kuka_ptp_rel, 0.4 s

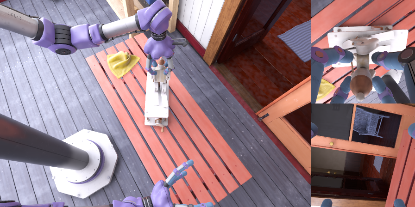R joints 7 1 65 133 -26 90, 734 -183 246, 95 30 -9, -24 51 -83, 195, tips 0 -110 179, 109 0 179, 0 109 179, -110 0 179. L joints 22 18 86 158 133 -96, 608 348 315, 6 -16 -98, 66 -74 16, 51, tips 0 34 179, 37 0 179, 0 -37 179, -37 0 179. Camera 578 -162 1054, 0 40 -92, 100 -1 0

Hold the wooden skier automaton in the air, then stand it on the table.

L: PTP_REL {A1 -0.18, A2 -0.14, A3 -0.52, A4 0.56, A5 -1.13, A6 0.50}
L: GRIP(16.4)
L: SET_thumb({thumb_x 0.0, thumb_y -8.3, thumb_z 0.1})
L: SET_index({index_x -11.0, index_y 0.0, index_z 0.3})
L: SET_middle({middle_x 0.0, middle_y 11.0, middle_z 0.3})
L: SET_ring({ring_x 9.2, ring_y 0.1, ring_z 0.0})
